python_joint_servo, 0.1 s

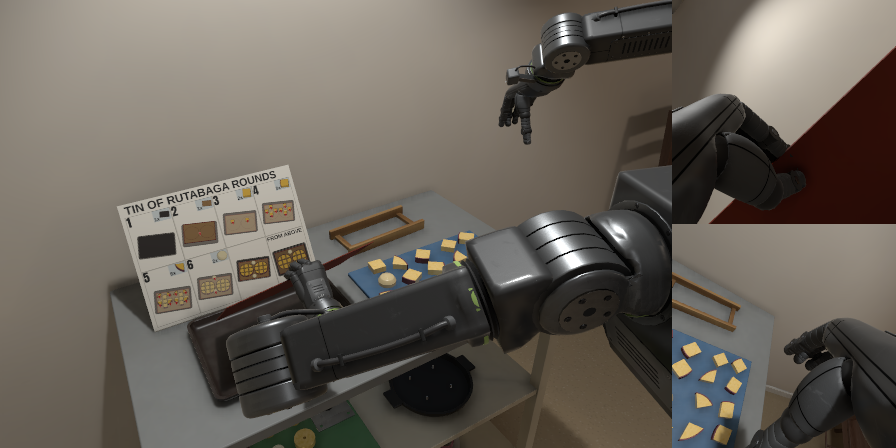R joints 123 13 -110 88 86 -69 77, 568 22 429, 0 0 -100, 100 0 0, 81, tips 13 -10 103, 18 89 104, 3 90 105, -11 90 102, -24 88 86. L joints 8 74 -54 102 -71 -69 139, 500 455 210, 88 29 -37, -37 -7 -93, 0, tips 13 -29 103, 17 -40 104, 4 -38 105, -10 -41 101, -23 -40 91. Torso joints 862. Base. Camera -285 468 781, 85 -9 -51, -14 -99 -6
right.servo_j([2.141, 0.220, -1.920, 1.537, 1.504, -1.203, 1.343])
right.gripper.move(0.081)
right.move_thumb(0.013, -0.010, 0.103)
right.move_index(0.018, 0.089, 0.104)
right.move_middle(0.003, 0.090, 0.105)
right.move_ring(-0.011, 0.090, 0.102)
right.move_little(-0.024, 0.088, 0.086)
left.servo_j([0.139, 1.300, -0.934, 1.776, -1.237, -1.213, 2.418])
left.gripper.move(0.000)
left.move_thumb(0.013, -0.029, 0.103)
left.move_index(0.017, -0.040, 0.104)
left.move_middle(0.004, -0.038, 0.105)
left.move_ring(-0.010, -0.041, 0.101)
left.move_little(-0.023, -0.040, 0.091)
torso.move(0.862)
base.move(0.000, 0.000, 0.000)

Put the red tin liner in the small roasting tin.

left.servo_j([0.084, 1.376, -0.943, 1.750, -1.258, -1.248, 2.531])
left.move_thumb(0.014, -0.040, 0.100)
left.move_index(0.017, -0.033, 0.102)
left.move_middle(0.004, -0.032, 0.101)
